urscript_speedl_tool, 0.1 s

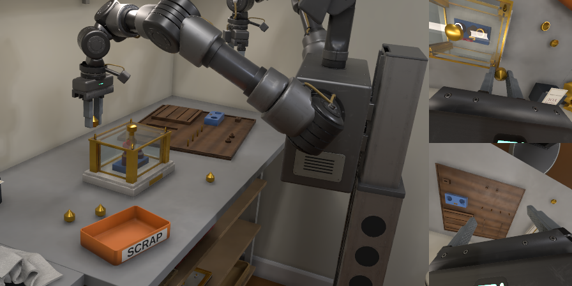R 93 340 1653, 0 100 0, 23 0 -97, 110. L -285 441 1275, -1 100 0, -44 0 -90, 25. Base. Camera 1423, 3 35 94, 100 -8 0

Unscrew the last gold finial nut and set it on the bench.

speedl(in_tool([0.000, 0.000, 0.000, 0.00, 0.00, 0.00]), a=5) # right
rq_move(0) # right
speedl(in_tool([0.049, 0.068, -0.005, -0.01, 0.01, 1.40]), a=5) # left
rq_move(215) # left
set_base([0.000, 0.000, 0.00])
